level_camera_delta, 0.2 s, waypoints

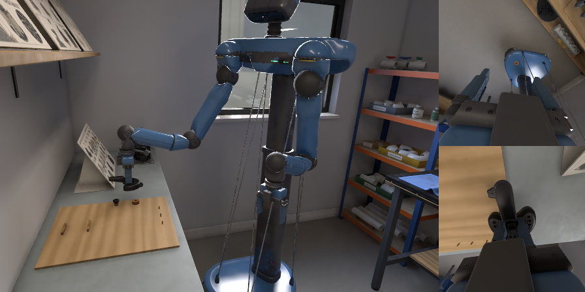R -405 565 1233, -1 100 -1, -34 0 94, 26. L 225 587 992, 0 100 0, -74 0 68, 94. Base. Camera 1541, 1 30 95, 100 -4 0

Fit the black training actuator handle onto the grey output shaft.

R492485551501500500475 L500500500 B500500500
